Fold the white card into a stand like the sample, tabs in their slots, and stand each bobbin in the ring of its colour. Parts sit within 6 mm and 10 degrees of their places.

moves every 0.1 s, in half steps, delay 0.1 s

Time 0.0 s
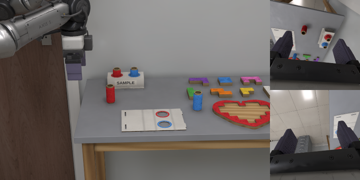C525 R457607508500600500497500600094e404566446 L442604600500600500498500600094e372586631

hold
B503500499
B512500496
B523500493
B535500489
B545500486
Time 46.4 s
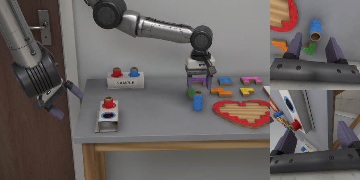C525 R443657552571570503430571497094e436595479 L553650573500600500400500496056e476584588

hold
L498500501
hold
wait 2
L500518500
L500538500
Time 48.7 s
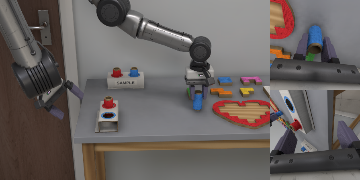C525 R443657552571570503430571497094e436595479 L553657573501600500400501496032e478582587

L448428481e435542511
L419450470
L401480465
L393498462499500503500
L394502459
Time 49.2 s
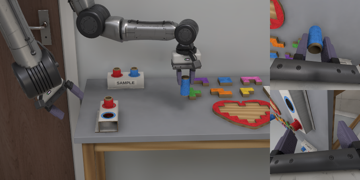C525 R443657552571570503430571497094e436595479 L540643568501600500400501496032e458593589

L395502461
L395502461
L393502462e408514495
L395500461e411508496
L395500461e409504492
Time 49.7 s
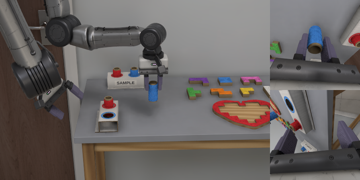C525 R443657552571570503430571497094e436595479 L509643557500600500400500496032e432599586

L395500461e411498491
L395502461
L401504463
L422514471
L448524481
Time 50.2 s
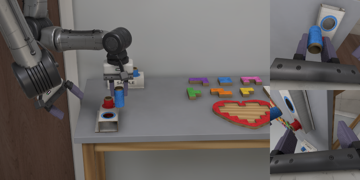C525 R443657552571570503430571497094e436595479 L481643547500600500400500496032e408598584

L476518491
hold
hold
hold
hold
L500514500
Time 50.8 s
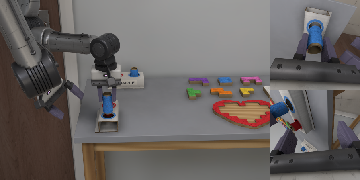C525 R443657552571570503430571497094e436595479 L474646544500600500400500496032e402597583

L501530502e506502508
L499546503e509504509
L500552500e509504505
L500544500
L500530500
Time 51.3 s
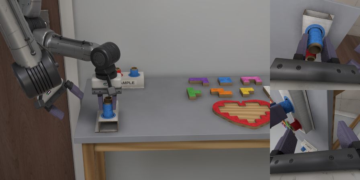C525 R443657552571570503430571497094e436595479 L474655544500600500400500496032e404598585

L500514500
L500504500
hold
hold
L500502500500500500510
L500502500500500500509
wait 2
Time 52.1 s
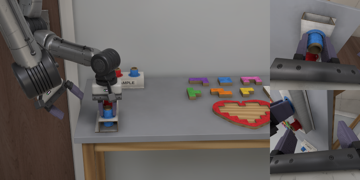C525 R443657552571570503430571497094e436595479 L474659544500600500400500496032e404598585

L500500500
hold
L500488500500500500515
L500470500
L500448500
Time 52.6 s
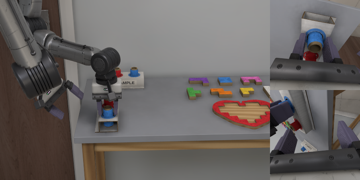C525 R443657552571570503430571497094e436595479 L474657544500600500400500496041e404598585

L500430500
L499420498500500500540e495498498
L499418498500500500538
L501428502
L500446500
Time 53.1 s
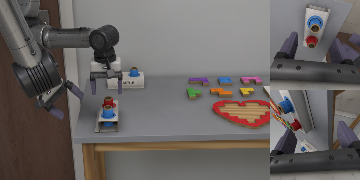C525 R443657552571570503430571497094e436595479 L474638544500600499400500496078e402597584

L500468500
L500486500
hold
hold
hold
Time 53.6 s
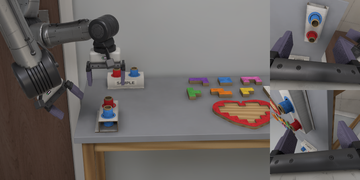C525 R443657552571570503430571497094e436595479 L474632544500600500400500496094e402597582

hold
hold
hold
hold
hold
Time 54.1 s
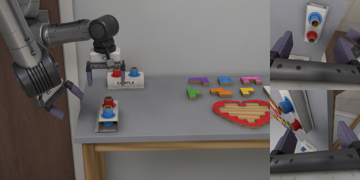C525 R443657552571570503430571497094e436595479 L474632544500600500400500496094e402597582

done
